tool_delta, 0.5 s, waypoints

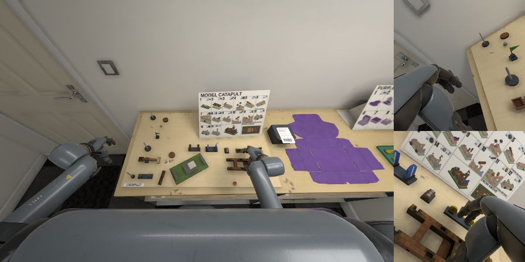R 286 706 281, 0 100 1, 3 -1 100, 84, tips 17 -3 124, 28 97 124, 6 97 125, -13 40 67. L -424 590 276, 0 100 0, 26 0 -97, 81, tips 17 2 123, 28 -95 125, 6 -96 125, -13 -40 67. Base. Head 0 56. Camera 773, 0 83 56, 100 0 0

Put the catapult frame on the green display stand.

R499489537500501501499t500500500i500499500m500500500r500500500 L500500500500500500501t500500500i500500500m500500500r500500500 B500500500
